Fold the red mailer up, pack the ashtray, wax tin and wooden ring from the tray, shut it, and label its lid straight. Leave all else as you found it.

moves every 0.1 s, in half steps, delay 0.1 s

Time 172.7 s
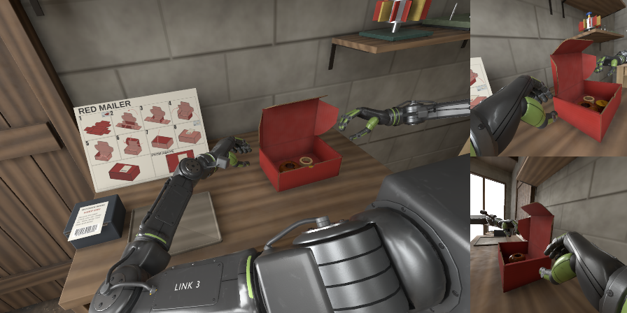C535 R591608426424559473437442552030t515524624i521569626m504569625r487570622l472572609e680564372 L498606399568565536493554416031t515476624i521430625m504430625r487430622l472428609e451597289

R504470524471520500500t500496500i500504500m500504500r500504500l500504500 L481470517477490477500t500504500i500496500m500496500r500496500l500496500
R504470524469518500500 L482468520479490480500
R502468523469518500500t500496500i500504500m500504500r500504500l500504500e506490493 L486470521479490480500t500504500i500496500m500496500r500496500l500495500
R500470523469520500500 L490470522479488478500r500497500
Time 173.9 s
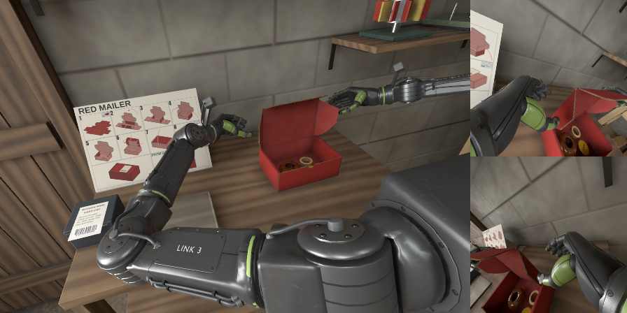C535 R580592442412541474470495595054t515512624i521581626m504581626r487582622l472584610e673550374 L502590415587541527528504404055t515488624i521418625m504418625r487418622l472415609e451586306

R493494502
hold
R501498496500500500500
R501498498 L501498498
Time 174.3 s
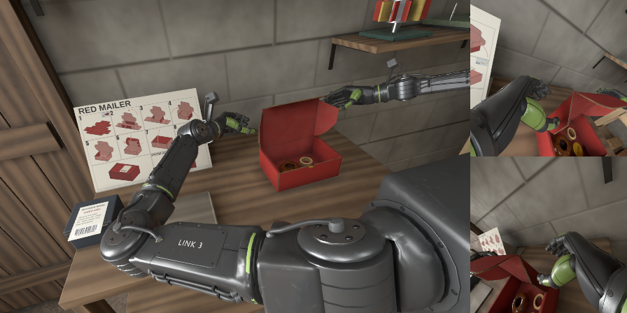C535 R579592442412541475471497596054t515512624i521581626m504582626r487582622l472584610e672549375 L503589416587541527528503404055t515488624i521418625m504418625r487418622l472415609e451586306

hold
hold
hold
R501498490 L509496496
R498500483 L518496495
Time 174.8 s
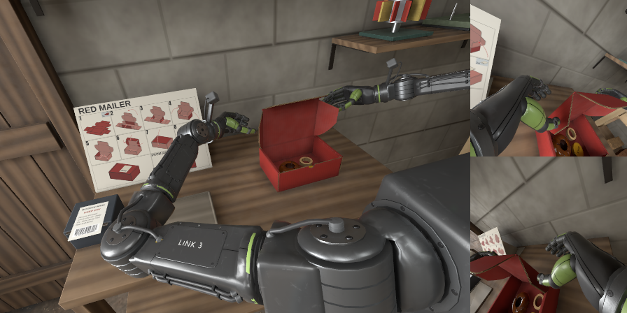C535 R579592442412541475471497596054t515512624i521581626m504582626r487582622l472584610e673549374 L503590416587541527528503404055t515488624i521418625m504418625r487418622l472415609e451586306

R497500481 L521496493502498501500
R495498482 L519496493
R492496483 L518498495
R490498483 L518498497e500492506
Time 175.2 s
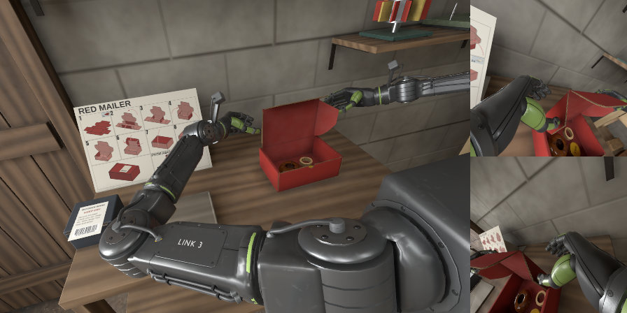C535 R578592438412541475471497596054t515512624i521581626m504582626r487582622l472584610e674549373 L507589415587541528529503404055t515488624i521418625m504418625r487418622l472415609e451585306

R490498483 L519498497t501500501
R488498482 L519498497
R486498482 L521498500
R484498481t501499500 L520498501
